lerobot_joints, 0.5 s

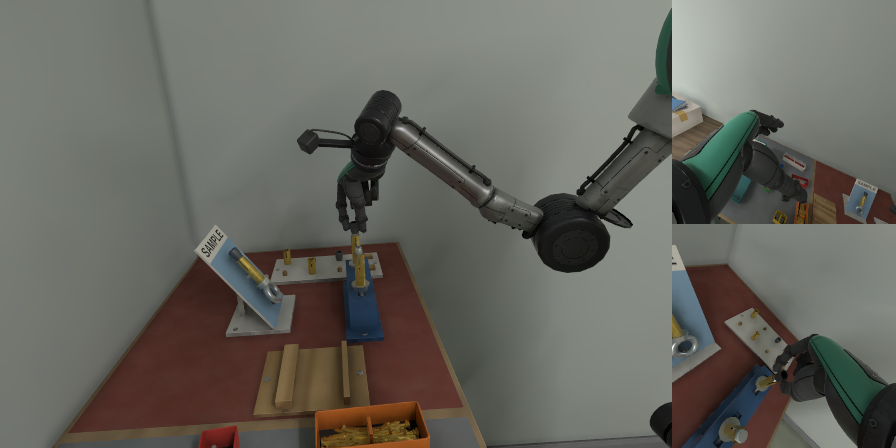R joints 26 14 10 105 -27 -111 52, 466 -443 152, 0 -1 -100, 18 -98 1, 0, tips 4 38 124, 27 57 125, 7 45 70, -10 41 62, -21 40 56. L joints 100 52 -38 131 71 -102 117, 393 118 569, 49 -63 -60, -82 -56 -8, 96, tips 15 12 123, 21 -106 124, 4 -106 125, -13 -107 122, -28 -104 102. Torso joints 308. Base. Camera 532 255 398, -4 -94 -33, -100 7 -7
{"right_j1.pos": 26.3, "right_j2.pos": 14.3, "right_j3.pos": 10.3, "right_j4.pos": 104.7, "right_j5.pos": -26.7, "right_j6.pos": -110.8, "right_j7.pos": 51.8, "right_grip.pos": 0, "right_thumb_x.pos": 3.5, "right_thumb_y.pos": 37.9, "right_thumb_z.pos": 123.7, "right_index_x.pos": 27.4, "right_index_y.pos": 57.1, "right_index_z.pos": 124.6, "right_middle_x.pos": 6.6, "right_middle_y.pos": 45.0, "right_middle_z.pos": 70.0, "right_ring_x.pos": -10.1, "right_ring_y.pos": 41.1, "right_ring_z.pos": 62.3, "right_little_x.pos": -21.2, "right_little_y.pos": 40.1, "right_little_z.pos": 56.2, "left_j1.pos": 99.6, "left_j2.pos": 52.5, "left_j3.pos": -37.6, "left_j4.pos": 130.8, "left_j5.pos": 70.7, "left_j6.pos": -101.9, "left_j7.pos": 116.9, "left_grip.pos": 100, "left_thumb_x.pos": 15.0, "left_thumb_y.pos": 12.0, "left_thumb_z.pos": 123.1, "left_index_x.pos": 21.1, "left_index_y.pos": -105.7, "left_index_z.pos": 124.2, "left_middle_x.pos": 4.0, "left_middle_y.pos": -106.2, "left_middle_z.pos": 125.3, "left_ring_x.pos": -12.6, "left_ring_y.pos": -106.9, "left_ring_z.pos": 121.5, "left_little_x.pos": -28.1, "left_little_y.pos": -104.4, "left_little_z.pos": 102.2, "t1.pos": 308.3, "forward.pos": 0.0, "left.pos": 0.0, "turn_left.pos": 0.0}

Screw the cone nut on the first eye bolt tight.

{"right_j1.pos": 26.3, "right_j2.pos": 14.3, "right_j3.pos": 10.4, "right_j4.pos": 104.7, "right_j5.pos": -26.7, "right_j6.pos": -110.8, "right_j7.pos": 51.8, "right_grip.pos": 0, "right_thumb_x.pos": 14.0, "right_thumb_y.pos": 43.6, "right_thumb_z.pos": 122.4, "right_index_x.pos": 20.6, "right_index_y.pos": 51.0, "right_index_z.pos": 122.7, "right_middle_x.pos": 6.6, "right_middle_y.pos": 44.9, "right_middle_z.pos": 70.0, "right_ring_x.pos": -10.2, "right_ring_y.pos": 41.0, "right_ring_z.pos": 61.5, "right_little_x.pos": -20.8, "right_little_y.pos": 40.2, "right_little_z.pos": 56.2, "left_j1.pos": 99.6, "left_j2.pos": 52.4, "left_j3.pos": -37.6, "left_j4.pos": 130.8, "left_j5.pos": 70.7, "left_j6.pos": -101.9, "left_j7.pos": 116.9, "left_grip.pos": 100, "left_thumb_x.pos": 15.0, "left_thumb_y.pos": 12.0, "left_thumb_z.pos": 123.1, "left_index_x.pos": 21.1, "left_index_y.pos": -105.7, "left_index_z.pos": 124.2, "left_middle_x.pos": 4.0, "left_middle_y.pos": -106.2, "left_middle_z.pos": 125.3, "left_ring_x.pos": -12.6, "left_ring_y.pos": -106.9, "left_ring_z.pos": 121.5, "left_little_x.pos": -28.2, "left_little_y.pos": -104.4, "left_little_z.pos": 102.2, "t1.pos": 308.3, "forward.pos": 0.1, "left.pos": -0.1, "turn_left.pos": 0.0}
